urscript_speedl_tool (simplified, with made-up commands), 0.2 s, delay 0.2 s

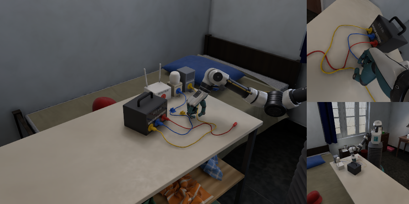R 210 752 1119, 7 99 -11, -91 2 -40, 7, tips 17 31 107, 18 63 108, 6 43 74, -10 40 66, -22 39 59. Base. Camera 767, 0 51 86, 100 1 0

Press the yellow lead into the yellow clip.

speedl(in_tool([-0.005, -0.003, 0.018, 0.00, 0.00, 0.00]), a=5)
rq_move(236)
set_thumb([0.000, 0.000, 0.000])
set_index([0.000, 0.000, 0.000])
set_middle([0.000, 0.000, 0.000])
set_ring([0.000, 0.000, 0.000])
set_little([0.000, 0.000, 0.000])
set_base([0.000, 0.000, 0.00])
